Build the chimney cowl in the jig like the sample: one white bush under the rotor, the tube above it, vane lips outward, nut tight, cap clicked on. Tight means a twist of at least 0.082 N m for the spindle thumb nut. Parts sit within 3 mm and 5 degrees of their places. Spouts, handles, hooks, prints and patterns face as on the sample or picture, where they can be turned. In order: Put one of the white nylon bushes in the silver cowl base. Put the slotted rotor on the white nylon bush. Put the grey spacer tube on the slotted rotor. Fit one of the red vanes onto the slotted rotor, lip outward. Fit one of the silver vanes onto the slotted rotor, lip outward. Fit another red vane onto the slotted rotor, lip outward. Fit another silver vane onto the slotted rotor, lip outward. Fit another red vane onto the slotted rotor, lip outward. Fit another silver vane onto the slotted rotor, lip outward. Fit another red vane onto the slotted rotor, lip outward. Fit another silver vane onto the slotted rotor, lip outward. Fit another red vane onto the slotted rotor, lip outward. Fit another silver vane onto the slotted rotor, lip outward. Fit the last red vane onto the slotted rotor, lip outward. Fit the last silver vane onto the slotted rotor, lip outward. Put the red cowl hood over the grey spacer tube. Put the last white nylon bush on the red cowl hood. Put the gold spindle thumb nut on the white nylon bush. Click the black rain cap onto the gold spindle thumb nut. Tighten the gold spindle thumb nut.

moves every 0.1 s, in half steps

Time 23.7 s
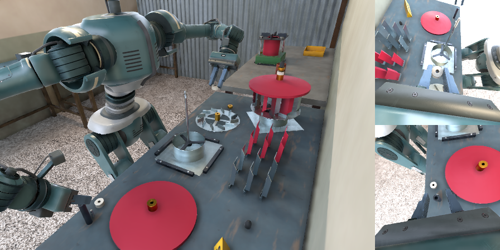C532 R423617350522579558594499466042e352552360 L518583450458573446420498560026e532550554

L425448417488528508500
L432454426488524508500
L444462440489520506500
L458472458492514505500
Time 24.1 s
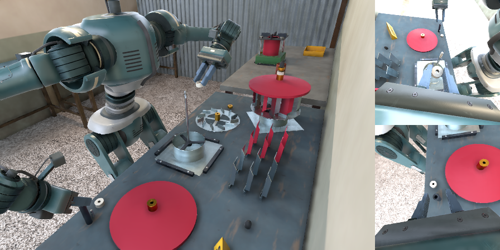C532 R423617350522579557594499466042e353552360 L503573434444566450433500574026e543553534

L475484475495508502500
L489492489497504501500
hold
hold
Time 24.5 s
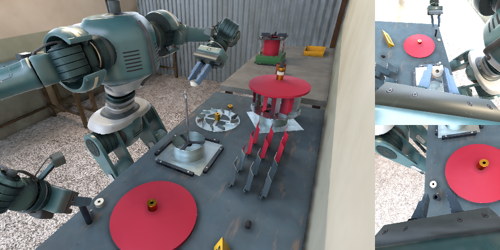C532 R423617350522579557594499466042e353552360 L500570430441564451436500577026e545554529

hold
hold
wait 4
L491500494
L478500489
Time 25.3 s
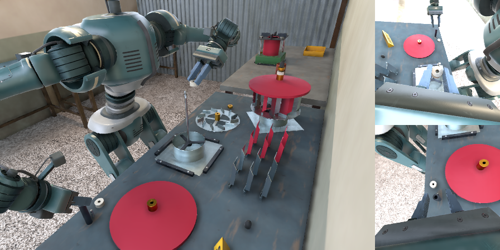C532 R423617350522579557594499466042e353552360 L499570430441564451436500577026e545554529

L466500482500502500500
L463502479e510496469
L472506485e506494474
L484510492
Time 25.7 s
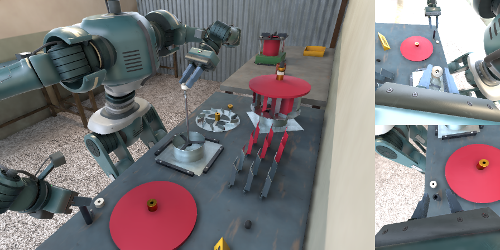C532 R423617350522579557594499466042e353552360 L492571426441564452437500578026e547553523

L494512498500500500500
L500514500
L500512500
L500512500
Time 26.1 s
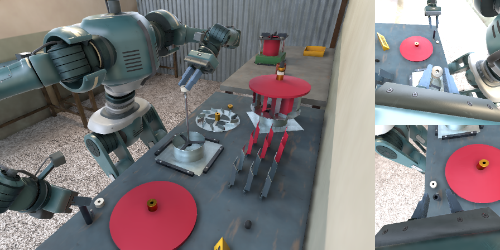C532 R423617350522579557594499466042e353551360 L492573426441564451437501577026e547554523

L500514500
hold
hold
L500506500
L500502500
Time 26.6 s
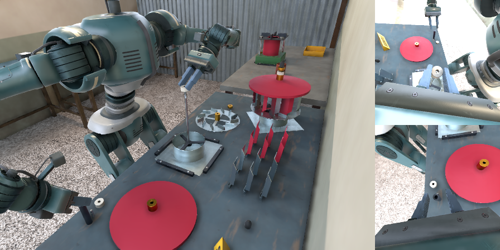C532 R423617350522579557594499466042e353551360 L492573426441564451437500577026e547555523

hold
L503502499
L503504499
L503504499
